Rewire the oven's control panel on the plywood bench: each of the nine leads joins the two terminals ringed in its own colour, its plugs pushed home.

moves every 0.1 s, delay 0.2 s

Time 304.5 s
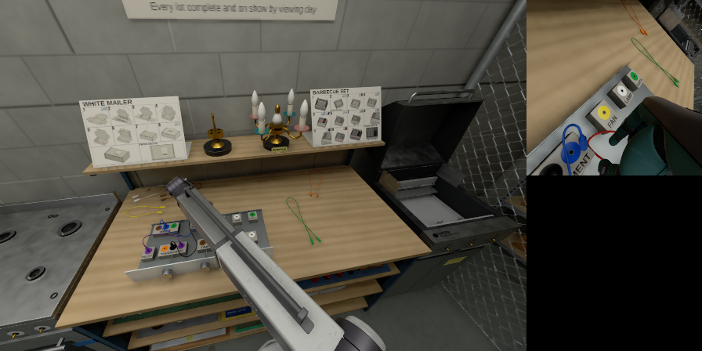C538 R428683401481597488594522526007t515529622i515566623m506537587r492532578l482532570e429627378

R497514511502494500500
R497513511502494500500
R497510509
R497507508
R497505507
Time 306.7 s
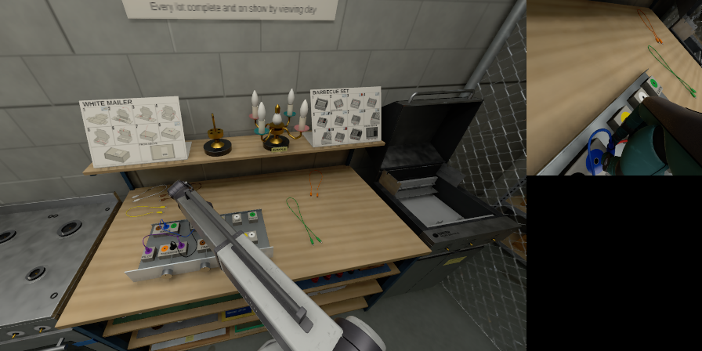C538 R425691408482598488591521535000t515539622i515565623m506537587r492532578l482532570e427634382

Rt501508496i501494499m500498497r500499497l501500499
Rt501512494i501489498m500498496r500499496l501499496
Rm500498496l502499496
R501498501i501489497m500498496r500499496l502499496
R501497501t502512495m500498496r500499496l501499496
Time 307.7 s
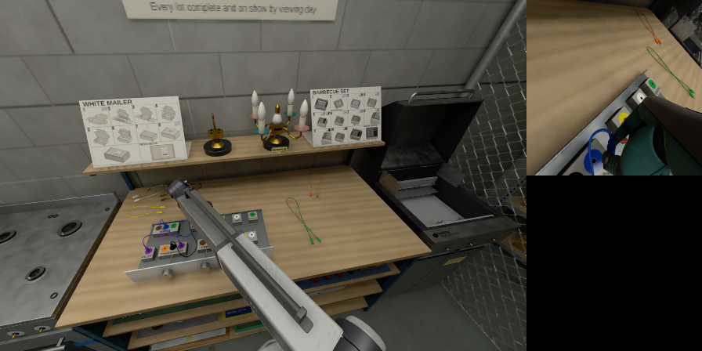C538 R425689408482598488591521535000t516540621i516562622m506534581r492529571l484530561e427632382

Ri502489497m501499496r500499496l500500498
Rm500499496r500500496
hold
R500499500t501508497i501492499m500499496r500500497l500501500
R500495500t500505498i500496499m500499496r499501498l500501501
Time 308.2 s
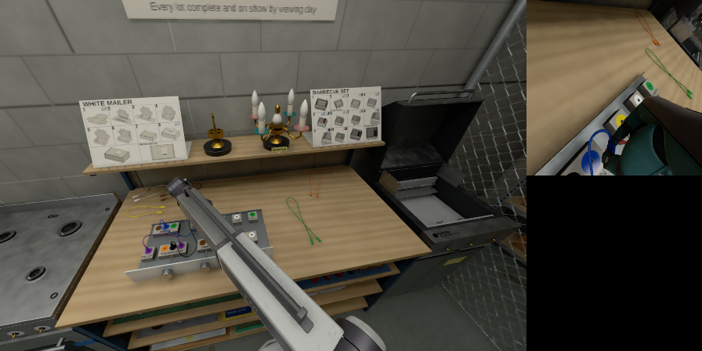C538 R425687408482598488591521535000t515540622i516562622m507533577r492528566l484530557e427630382

R501490501i500495499m500500499r499501500l500501503
R502487501m500500501r499501501l500500504
R501487500501500500500t501505498m500501503r500501502l501500504
R500491496507499501500
R501496493514498502500
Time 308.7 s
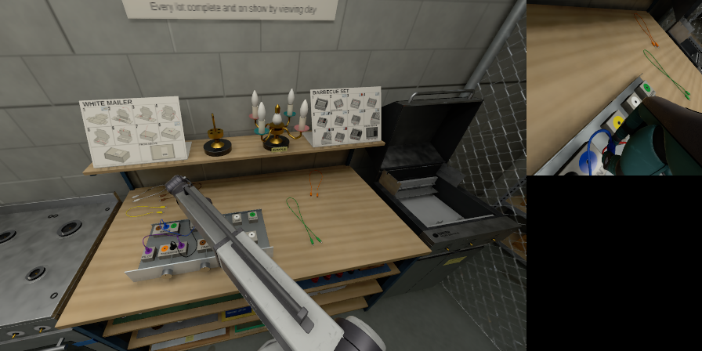C538 R425683408482598488591521535000t515540622i516563622m507533573r492529566l483531558e427627382

R502499491517497503500
R501500490518497503500
R501500491518498502500
R500500491517498502500
R501501491517498503500
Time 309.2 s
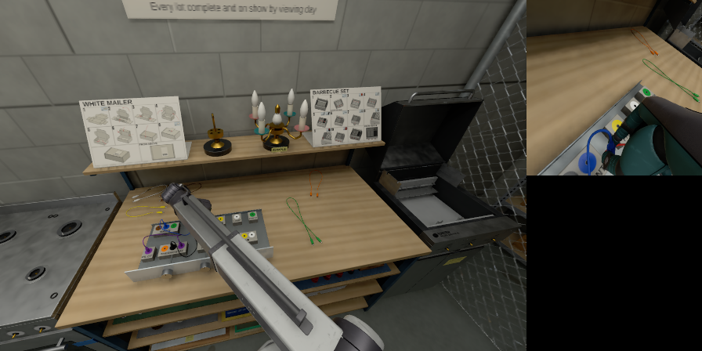C538 R425681405479597511589515543000t515540622i516563622m507534575r492530568l483531560e430628367

R501500491518497503500
R501501491518497503500
R501501492516498503500
R501500495510499502500
hold
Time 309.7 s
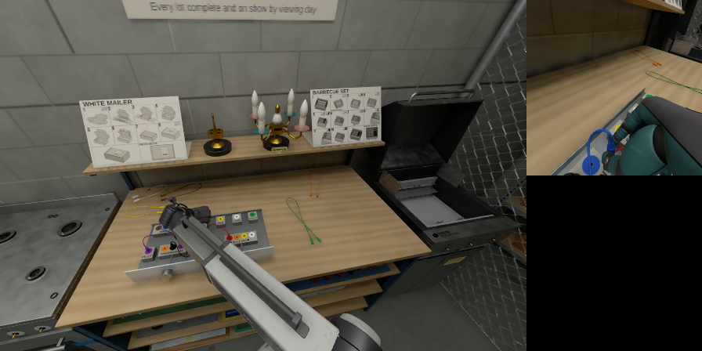C538 R425681401473587540586503550000t515540622i516563622m507534575r492530568l483531560e435635348

hold
hold
hold
R497506507501500500500t501507498i501493499m500500501r499500500l500500502
R493511513502500499500t502511496i502488498m500499500r500500498l500500501
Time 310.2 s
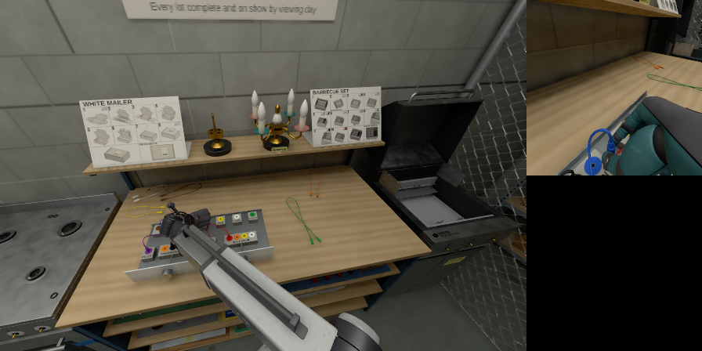C538 R425681400471583548586500551000t515540622i516563622m507534575r492530568l483531560e436638344

R491513516t502513495i502486497m500499498r500500496l500500499
R492512514501500500500t502514495m500499496l501500498
R496511509501500500500r500500496l501500498
R499510504t502515494m500500496r500499496l501500498
R501508501
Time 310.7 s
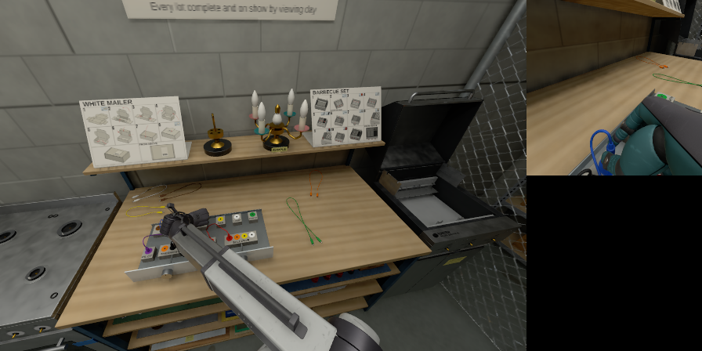C538 R421687406472582550586498551000t515539622i516561622m507533573r492530566l483531558e432644349

R501505500
R501502501
R501501501
hold
hold
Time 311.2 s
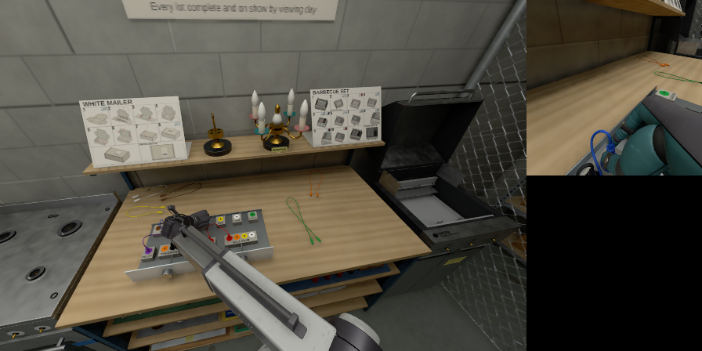C538 R421690406472582550586498551000t515539622i516561622m507533570r492529564l483531556e431646349

R500500501500500501500
R500501501
R501503501499500501500
R501505501
R501506501i502489498
R501507501t501516493i502488497
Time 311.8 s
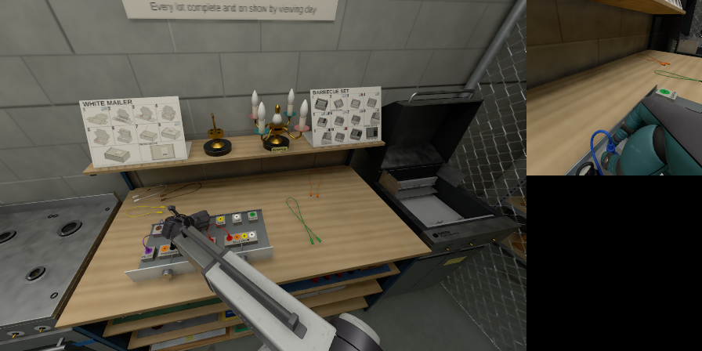C538 R421691406471582550586499551000t516539622i516561622m507533570r492529564l483531556e432647349

R501508501t501518492i502485496
R500509502t501520490i502482494
R500508502t501523489i503479493
Rt501524487i504476491
Rt501525487i505472490
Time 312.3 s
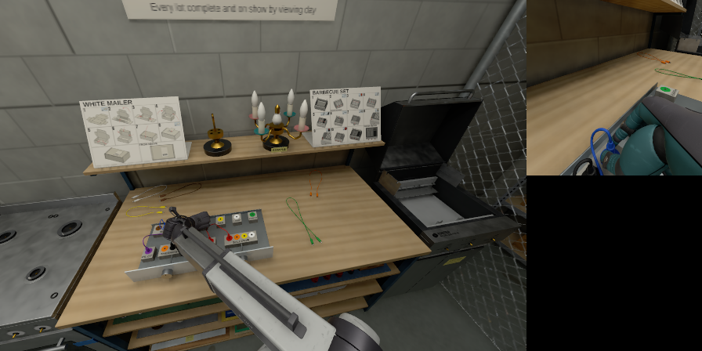C538 R420694406471582550586499551000t517541621i516562622m507533570r492529564l483531556e431650349

Ri504472489
hold
hold
hold
R500506500
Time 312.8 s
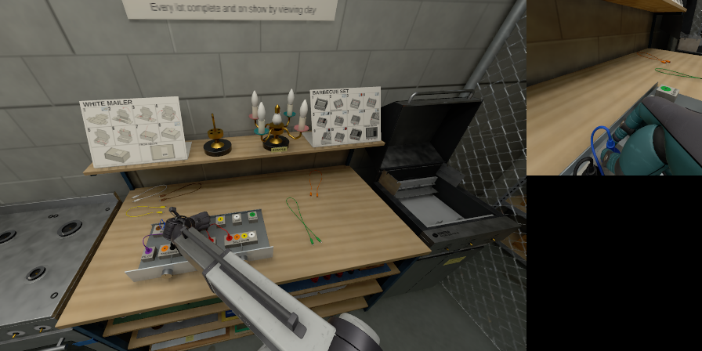C538 R420694406471582550586499551000t518542621i517562622m507533570r492529564l483531556e431650349

R500507500
R500508501
R500508501
hold
hold
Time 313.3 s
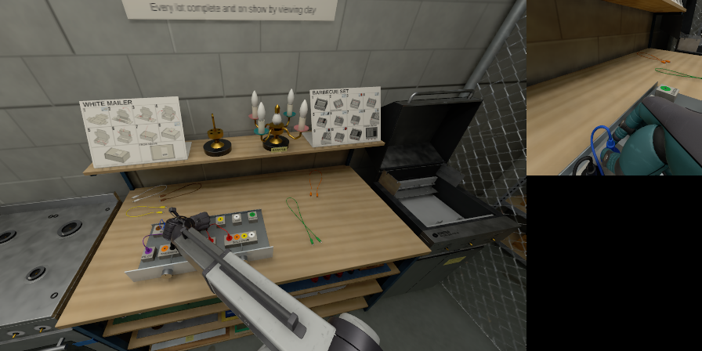C538 R420694406471582550586499551000t518542621i518562622m507533570r492529564l483531556e431651349

R500508501
hold
R500510501
R500511502
hold
hold
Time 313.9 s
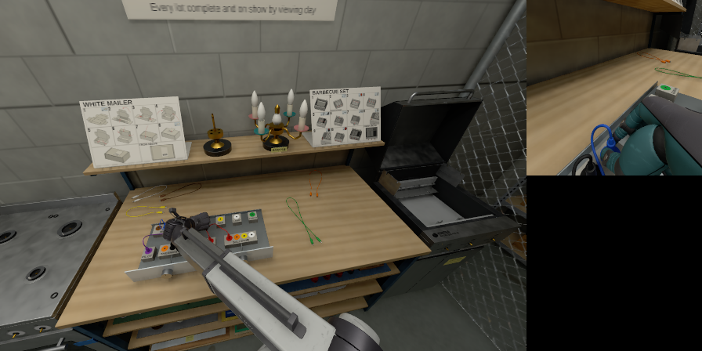C538 R420695406471582550586499551000t519543621i518562622m507533570r492529564l483531556e431652349

hold
R501504500t501518491i502478493
R501502500t500506497i500493498r500500499
R501501501t500499500i499500500r500499500l500499500
R501500501i499500500r499500500l499500500
R501500501500500500500t500499500i501500500r500501500l500501500
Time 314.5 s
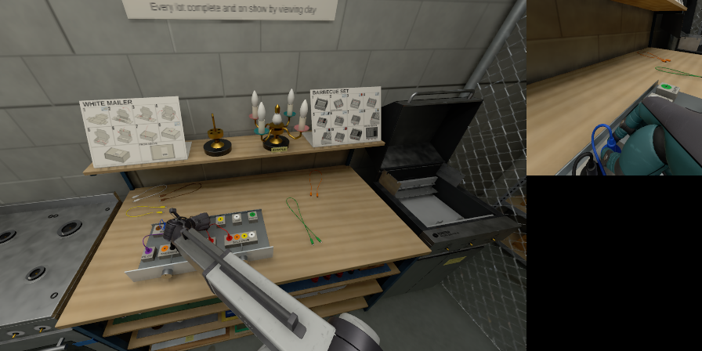C538 R420694406471582550586499551000t518542621i518564623m507533570r492529564l483531556e431650349

Ri501500500r500501500l501501500
Rt500497500i501502500l501500500
Rt500497500i500503500
hold
Rt499495500i499501500m500500505r500500503l500500502
Rt498494501i498500500m500501510r499500503l500501506
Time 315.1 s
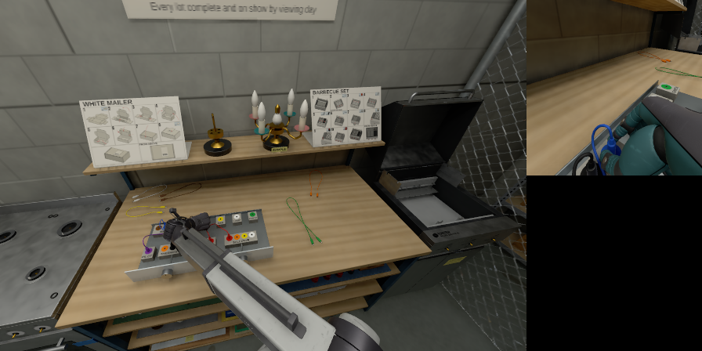C538 R421694406471582550586499551000t518539621i518566623m507533570r492529564l483531556e432650349

Rt498494501i498499500m500502511r499501510l500501510
R502498499t498495501m500501507l500500506
R505488493t498496500i499499500m500501505r499502505l500499507
R509475488m500502506r500501503l500500505
R513459490500501500500r500501503
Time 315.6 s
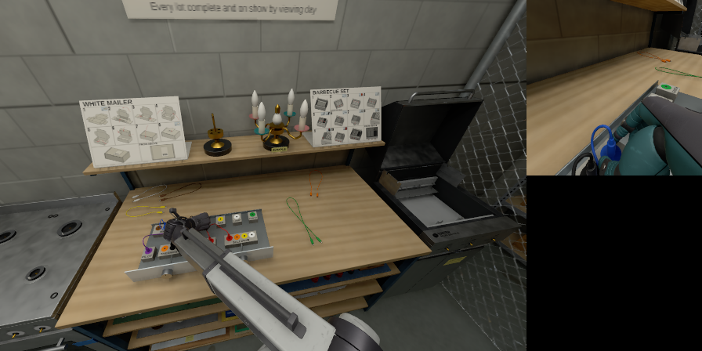C538 R421694406471582550586499551003t516532622i516567623m507534581r492530573l482531564e432650349

R518449496499502500500
R532455507499506501500r500500502l500501502
R547467516499509502500
R556478520498511502500
R559483519498512502500l500501501
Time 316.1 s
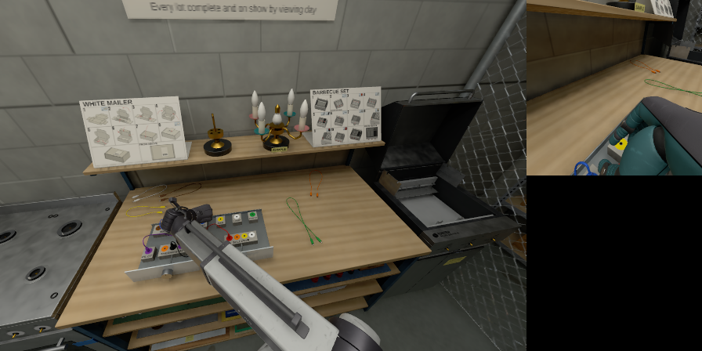C538 R430674403473582550588500548007t515529622i515566623m507536586r492531577l482531569e440632346

R561486516498512501500l500501501
R561487513498512501500
R556488510498511501500
R548490507498510502500
R537493504499508501500
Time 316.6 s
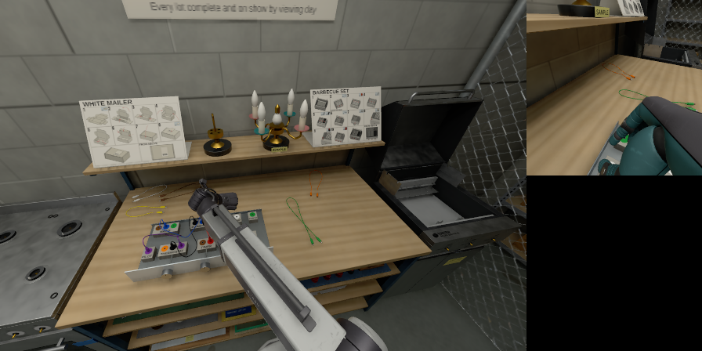C538 R461664411480583552596505528007t515529622i515566623m507536587r492531578l482532570e461622356

R526495503499505500500
R514497502500503500500
hold
hold
hold
